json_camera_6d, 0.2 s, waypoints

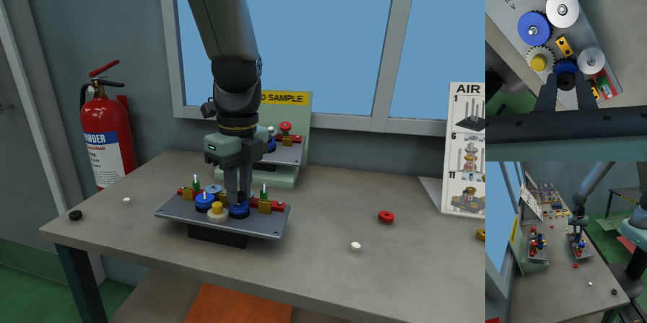R -7 60 499, 1 92 39, 71 -28 65, 23. Base. Camera 345, -1 -92 -39
{"arm": {"position": [-0.007, 0.060, 0.499], "rotation": [-0.704, -0.273, 0.656, 0.711, -0.278, 0.646], "gripper": 0.023}, "base": [0.000, 0.000, 0.000]}

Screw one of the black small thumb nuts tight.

{"arm": {"position": [-0.008, 0.060, 0.499], "rotation": [-0.309, -0.368, 0.877, 0.951, -0.130, 0.280], "gripper": 0.014}, "base": [0.000, 0.000, 0.000]}
